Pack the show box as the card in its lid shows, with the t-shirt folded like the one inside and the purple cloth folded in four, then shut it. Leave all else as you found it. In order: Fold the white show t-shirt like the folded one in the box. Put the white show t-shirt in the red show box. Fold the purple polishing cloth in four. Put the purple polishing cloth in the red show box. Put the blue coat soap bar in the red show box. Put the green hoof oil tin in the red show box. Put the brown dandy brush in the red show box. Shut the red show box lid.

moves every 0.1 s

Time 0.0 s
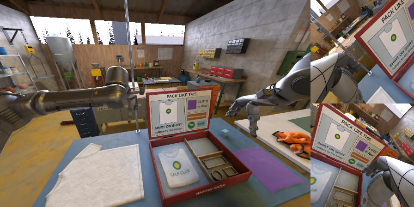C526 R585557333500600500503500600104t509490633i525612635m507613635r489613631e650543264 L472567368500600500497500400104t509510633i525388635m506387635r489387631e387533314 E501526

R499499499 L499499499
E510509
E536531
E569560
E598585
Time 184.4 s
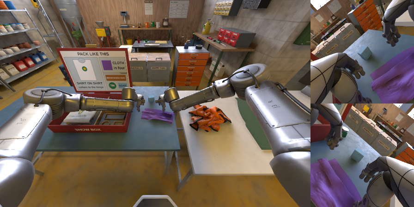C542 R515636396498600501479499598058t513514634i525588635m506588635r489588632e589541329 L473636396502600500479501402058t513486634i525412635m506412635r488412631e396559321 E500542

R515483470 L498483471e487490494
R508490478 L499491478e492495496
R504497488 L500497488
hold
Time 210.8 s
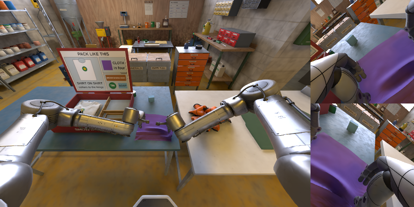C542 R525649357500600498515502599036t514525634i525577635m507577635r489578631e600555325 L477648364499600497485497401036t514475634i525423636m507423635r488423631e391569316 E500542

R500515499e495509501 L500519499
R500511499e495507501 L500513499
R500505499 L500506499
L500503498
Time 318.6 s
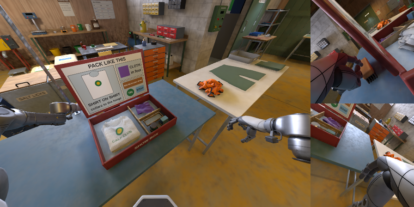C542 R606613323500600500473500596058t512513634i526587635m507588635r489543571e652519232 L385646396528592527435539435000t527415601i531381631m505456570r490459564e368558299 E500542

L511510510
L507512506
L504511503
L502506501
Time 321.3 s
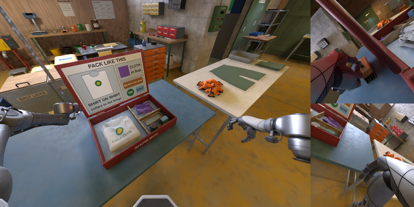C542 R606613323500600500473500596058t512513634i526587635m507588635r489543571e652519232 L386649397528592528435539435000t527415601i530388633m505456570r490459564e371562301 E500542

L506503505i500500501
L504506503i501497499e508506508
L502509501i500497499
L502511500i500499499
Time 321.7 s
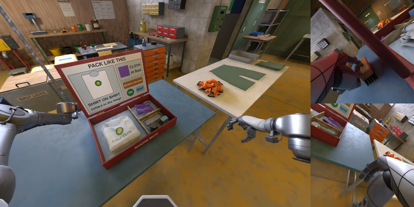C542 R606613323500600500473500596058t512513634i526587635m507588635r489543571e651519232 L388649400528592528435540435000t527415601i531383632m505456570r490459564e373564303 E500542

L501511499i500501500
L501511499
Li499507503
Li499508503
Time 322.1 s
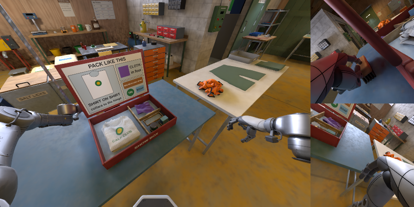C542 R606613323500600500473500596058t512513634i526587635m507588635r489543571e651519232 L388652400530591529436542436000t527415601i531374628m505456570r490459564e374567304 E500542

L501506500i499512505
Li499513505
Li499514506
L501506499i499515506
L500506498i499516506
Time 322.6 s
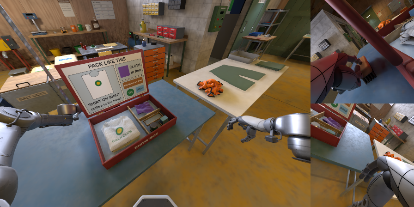C542 R606613323500600500473500596058t512513634i526587635m507588635r489543571e651519233 L388652400530591530436542436000t527415601i532375629m505456570r490459564e374567304 E500542

L498507496i499514505
L495507493i499515505
L494506491i499516506
L492505490i499520507
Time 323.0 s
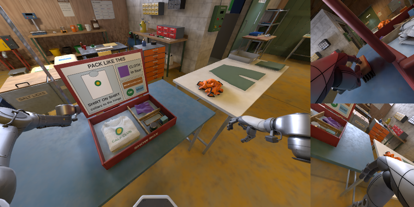C542 R606613323500600500473500596058t512513634i526587635m507588635r489543571e651519232 L387652398530591529436542436000t527415601i532373627m505456570r490459564e372566302 E500542

L492505489i499522508
L493506491i498523508
L494506493i498521507
Li498522507
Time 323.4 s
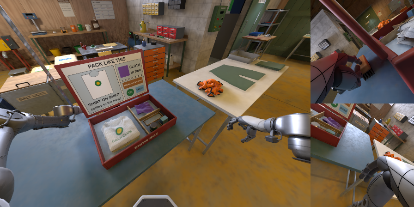C542 R606613323500600500473500596058t512513634i526587635m507588635r489543571e651519232 L384652396530591529436542436000t527415601i532375628m505456570r490459564e370565301 E500542

Li498523507
L498507496i498524507
Li498525507
Li498526507
Li498526507e500507497
Li498526507e497515492
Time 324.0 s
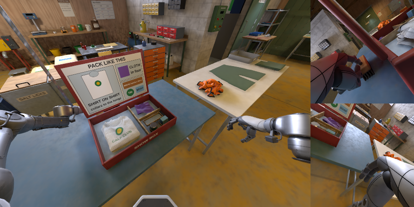C542 R606613323500600500473500596058t512513634i526587635m507588635r489543571e651519232 L385651396530591529436542436000t527415601i531377629m505456570r490459564e370566300 E500542

Li498527507e497518490
Le498519490
Li498528507e500519491
Li498529507e501520492
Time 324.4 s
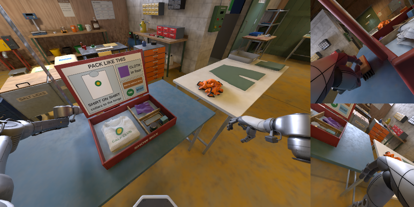C542 R606614323500600500473500596058t512513634i526587635m507588635r489543571e651520232 L385651396530591529436542436000t527415601i532378629m505456570r490459564e368573295 E500542

Le502520493
Li497530507e503519494
L497503496i497531507e501513494
L496493495i497531507e495499493
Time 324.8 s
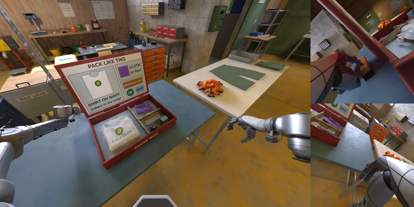C542 R606613323500600500473500596058t512513634i526587635m507588635r489543571e651519232 L384650396530591529436542436000t527415601i531383632m505456570r490459564e368580292 E500542

L494487493i497529506
L491486490i497524504
L487489485i499511502
L482491478i499506500
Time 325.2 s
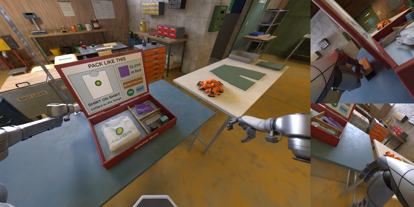C542 R606613323500600500473500596058t512513634i526587635m507588635r489543571e652519232 L381645391528592528435539435000t527416603i529405637m505457570r490459564e364575287 E500542

L476493472i501486497
L472494468i502478495
L471496466i502479496
L472496466i501489497
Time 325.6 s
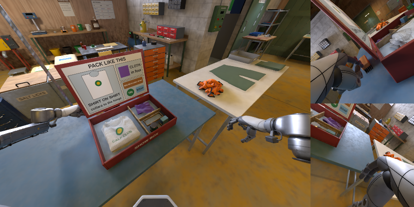C542 R606613323500600500473500596058t512513634i526587635m507588635r489543571e652519232 L369643378527592528435539435000t527415602i531384632m505456570r490459564e357570277 E500542

L474494467499498500500i500496499
L475491469498496501500
L475488469497494502500
L475485468497493502500
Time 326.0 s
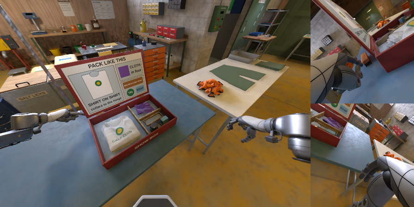C542 R606613323500600500473500596058t512513634i526587635m507588635r489543571e652519232 L360640367525593527438537431000t527415602i531381631m505456570r490459564e351563265 E500542

L475483468497492502500
L477483470497492502500
L482484473497492502500
L488484477497492502500
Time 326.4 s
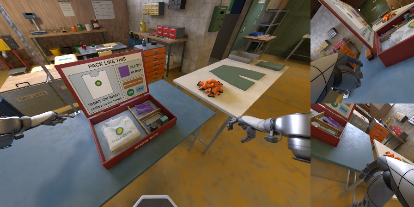C542 R606613323500600500473500596058t512513634i526587635m507588635r489543571e652519232 L349633354518595525446531422000t527415602i531381631m505456570r490459564e347551253 E500542

L493485481497491502500
L498486485496489502500
L501488487495487501500
L502488488495486501500
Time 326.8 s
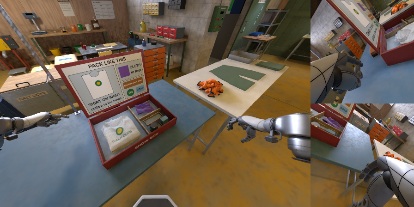C542 R606613323500600500473500596058t512513634i526587635m507588635r489543571e652519232 L348628348512597522460525412000t527415602i531381631m505456570r490459564e346540246 E500542

L503488488495486501500
L503489489495486501500
L503490490496488501500
L503492492497491501500
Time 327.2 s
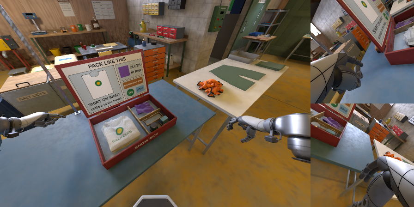C542 R606613323500600500473500596058t512513634i526587635m507588635r489543571e652519232 L348624344507598517477518404000t527415602i531381631m505456570r490459564e347530241 E500542

L502494494497492501500
L502494494497492501500
L504496493497493501500e502497492
L505496493497494501500e500502489
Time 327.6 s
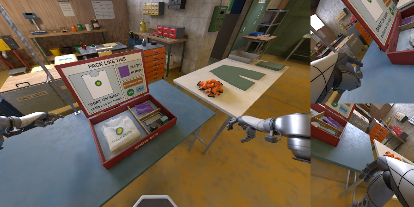C542 R606613323500600500473500596058t512513634i526587635m507588635r489543571e652519232 L349622341504599513487514402000t527415602i531381631m505456570r490459564e348526239 E500542

L503495493498493501500e499504488
L504494493498493501500e499504488
L503493494497491501500e499503489
L505493492496489501500e499504488
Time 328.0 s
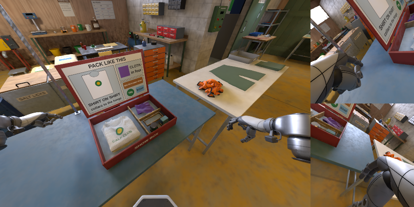C542 R606613323500600500473500596058t512513634i526587635m507588635r489543571e652520233 L350620339502600509499509400000t527415602i531381631m505456570r490459564e347528234 E500542

L505492492496489501500e499505489
L504493493497491501500e499505491
L503495496498494500500e500502498
hold
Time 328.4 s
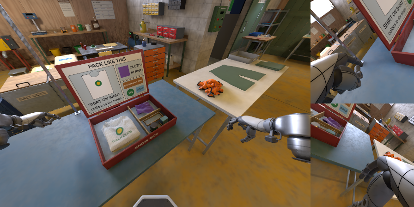C542 R606613323500600500473500596058t512513634i526587635m507588635r489543571e652519233 L352618337500600505510505401000t527415602i531381631m505456570r490459564e347529230 E500542

hold
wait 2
Lt499502504m500501501
Lt495519520i498502501m500503512r500502506
Lt489547532i496504502m500487545r499500534
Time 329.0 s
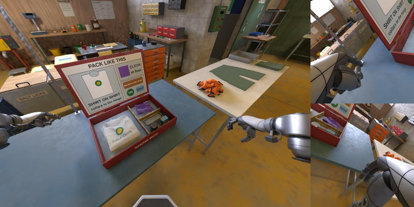C542 R606613323500600500473500596058t512513634i526587635m507588635r489543571e652519232 L352618337500600505510505401000t526419608i530382632m505458573r490460565e347529231 E500542

Lt485576528i495505503m501450561r498474560
Lt487572512i496504502m501438548r498435558
Lt492548499m501452519r500431531
Lt497524496m501476502r501455506
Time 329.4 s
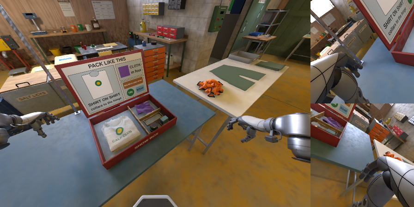C542 R606613323500600500473500596058t512513634i526587635m507588635r489543571e652519232 L352618337500600505510505401090t510500635i525387635m506401635r488405633e347529231 E500542

Lm500486500r501482498
hold
hold
hold
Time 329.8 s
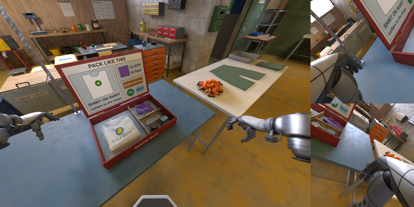C542 R606613323500600500473500596058t512513634i526587635m507588635r489543571e652519232 L352618337500600505510505401104t509510633i525387635m506388635r489387632e347529231 E500542

B502496504
B506488513
B513476525
L503498500500500501500 B519465536
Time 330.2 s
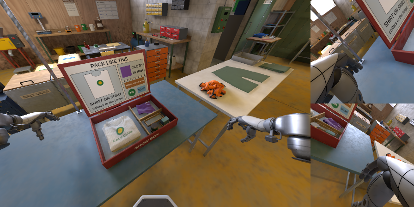C542 R607613324501600501473500596058t512513634i526587635m507588635r489543571e653520233 L352619337500600505510505401104t509510633i525387634m506388635r489387631e349529232 E500542

B524456546
L503498500 B529450554
B532445560
B533443562
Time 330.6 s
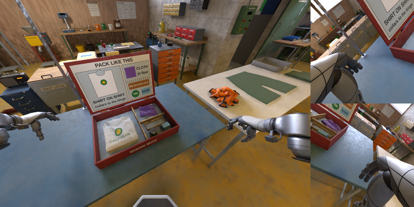C542 R606613324500600500473500596058t512513634i526587635m507588635r489543571e652520233 L352618337499600505510505401104t509510633i525387634m506388635r489387631e347529231 E500542

B533443562
B532446560
B530450555
B525456548
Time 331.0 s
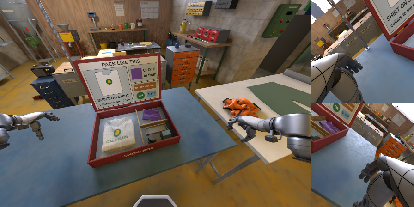C542 R606613324500600500473500596058t512513634i526587635m507588635r489543571e651519233 L351618337499600505510505401104t509510633i525387634m506388635r489387631e346529230 E500542

B520464538
B514475527
B508486515
hold
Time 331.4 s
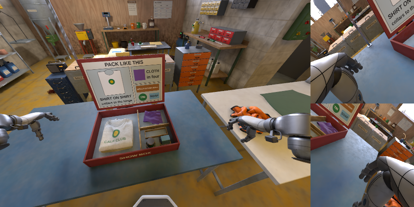C542 R605614323500600500473500596058t512513634i526587635m507588635r489543571e650519232 L351618336499600505510505401104t509510633i525387634m506388635r489387631e346529229 E500542

hold
hold
hold
hold
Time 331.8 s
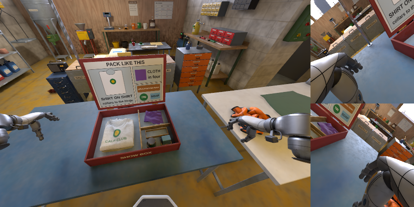C542 R606613323500600500473500596058t512513634i526587635m507588635r489543571e652519233 L352618337500600505510505401104t509510633i525387634m506388635r489387631e347529231 E500542

R497497507503497501500t500502500i500498500m500498500
R492492514506493502500t501505500i500495500m500495500
R487488521508489502500t501505500
R485486526510487503500t501505500i500496500m500496500
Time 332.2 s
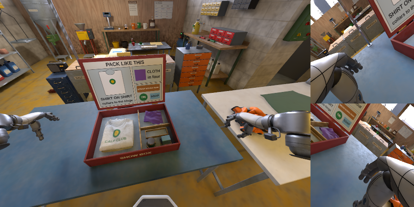C542 R603611329498600507464493593050t513517634i526583635m507584635r489543571e652520236 L351618337499600505510505401104t509510633i525387634m506388635r489387631e347529230 E500542

R483485528512486504500t500504500
R485486527512486504500t501513498i499493499m499494499r500500498
R489489519509489503500t500501500i500499500m500499500r500500501
R493493510505493502500i500501500r500500501
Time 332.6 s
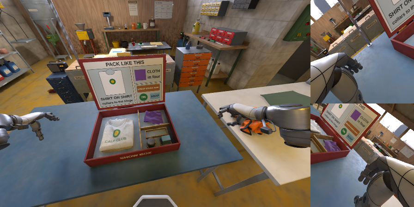C542 R596606340491598520448478583036t515526633i525578635m507579635r489543570e652520244 L351618337499600505510505401104t509510633i525387634m506388635r489387631e347529230 E500542

R495495507504496501500t499494501r500500501e503509505
R495495507504496502500e504513502
R495495508504495502500e504515502
R495494509505495502500e503515504
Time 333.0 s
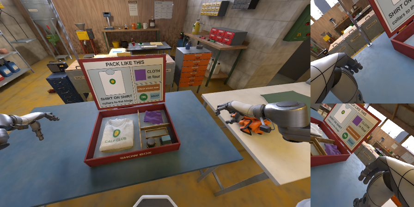C542 R594604344488596524444474578044t514521634i526581635m507581635r489543571e653524245 L351618337499600505510505401104t509510633i525387634m506388635r489387631e347529230 E500542

R493492514506493502500
R488489520509489503500
R486488524511487503500
R486488524512486504500
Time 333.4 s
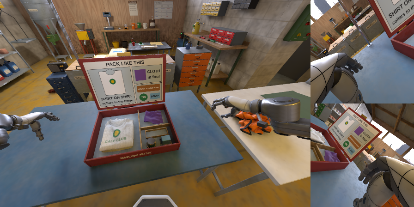C542 R590600352481593533434463566044t514520634i526581635m507581635r489543571e654533248 L351618337499600505510505401104t509510633i525387634m506388635r489387631e347529230 E500542

R485487524512486504500
R486488523512486503500
R487489522510487504500
R487490521508488505500
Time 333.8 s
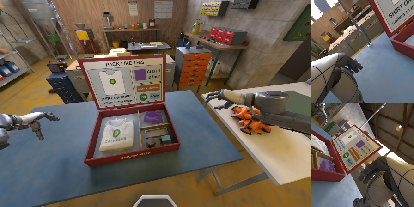C542 R583595362469585542425451545044t514520634i526581635m507581635r489543571e654545256 L351618337499600505510505401104t509510633i525387634m506388635r489387631e347529230 E500542

R488489521502492507500
R488489521493497509500
R489489520487500510500
R490490519486500511500
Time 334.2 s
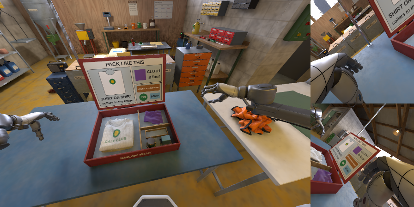C542 R577591371456583534429445543044t514520634i526581635m507581635r489543571e651549267 L351618337499600505510505401104t509510633i525387634m506388635r489387631e347529230 E500542

R491491518486500511500
R491491518485500511500
R492491517485501511500
R492492516486501511500
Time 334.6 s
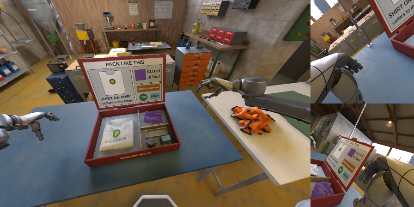C542 R573587378442580516438444555044t514520634i526581635m507581635r489543571e647550278 L351618337499600505510505401104t509510633i525387634m506388635r489387631e347529230 E500542

R492493516486501511500
R492493516486501511500
R493492515486501511500
R493493515486500511500
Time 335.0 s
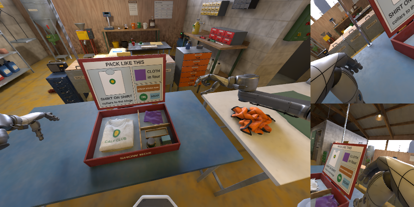C542 R569584384430571500447448567044t514520634i526581635m507581635r489543571e642552287 L351618336499600505510505401104t509510633i525387634m506388635r489387631e347529230 E500542

R492494515486500511500
R491494515486500511500
R492494514486501511500
R492494514486501511500
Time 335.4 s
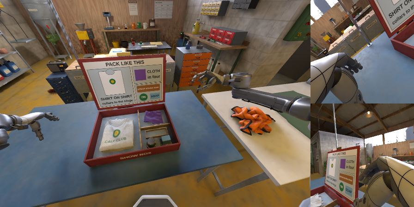C542 R565581390419558486455455577044t514520634i526581635m507581635r489543571e636554296 L352618336499600505510505401104t509510633i525387634m506388635r489387631e347529230 E500542

R491494514486501511500
R490493514486500511500
R489494515486500510500
R489494516486500510500
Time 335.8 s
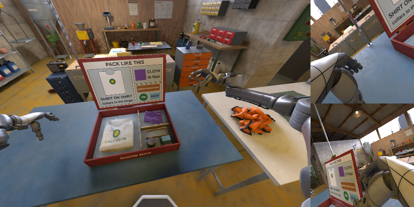C542 R561578397412540476461466585044t514520634i526581635m507581635r489543571e629557304 L352618336499600505510505401104t509510633i525387634m506388635r489387631e347529230 E500542

R488494516485501511500
R488493515485501511500
R487492516486501511500
R486493517486501511500
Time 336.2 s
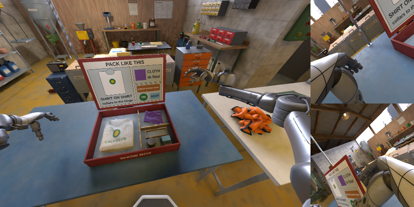C542 R555575404407520470466479592044t514520634i526581635m507581635r489543571e621560311 L352618336499600505510505401104t509510633i525387634m506388635r489387631e347529229 E500542

R484493518486501511500
R483491518486502510500
R480490519486506506500
R476489520487510501500
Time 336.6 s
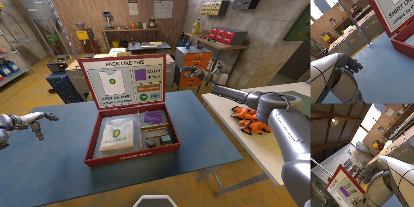C542 R548571412404501471471494596044t514520634i526581635m507581635r489543571e613562316 L352618336499600505510505401104t509510633i525387634m506388635r489387631e347529229 E500542

R472487521487512498500
R469486522487513496500
R471488519489512496500
R476490515492509497500e490482509
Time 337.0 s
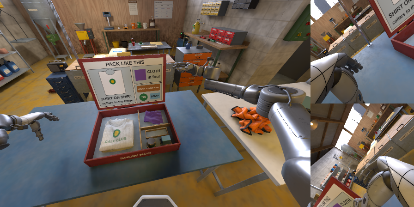C542 R535566422401501487487513598044t514520634i526581635m507581635r489543571e611555319 L352618336499600505510505401104t509510633i525387634m506388635r489387631e347529229 E500542

R486493509495506498500e493486505
R495496503498503499500e496493502
Re498499501
hold
